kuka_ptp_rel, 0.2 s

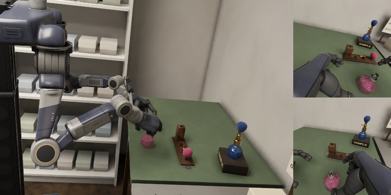R joints 93 23 -97 116 28 -60 41, 473 -165 106, 21 52 -83, 96 -28 7, 51, tips 16 3 123, 15 95 125, 7 43 73, -10 40 63, -21 39 58. L joints 47 26 -81 97 31 -43 57, 500 -28 82, 3 -76 -65, -100 -6 2, 83, tips 15 2 125, 24 -95 125, 7 -95 125, -10 -40 62, -21 -39 57. Torso joints 590. Base. Camera 92 -1174 697, 31 87 -38, 95 -28 11

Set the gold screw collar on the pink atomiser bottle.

R: PTP_REL {A1 10.00, A2 6.03, A3 -8.35, A4 -1.25, A5 10.22, A6 9.86, A7 0.80}
R: GRIP(57.8)
R: SET_thumb({thumb_x -0.5, thumb_y 1.0, thumb_z -0.2})
L: PTP_REL {A1 1.68, A2 5.78, A3 1.76, A4 0.90, A5 2.96, A6 -6.90, A7 -0.44}
L: GRIP(82.5)
L: SET_ring({ring_x 0.0, ring_y 0.2, ring_z 1.5})
L: SET_little({little_x -0.4, little_y 0.0, little_z 1.4})
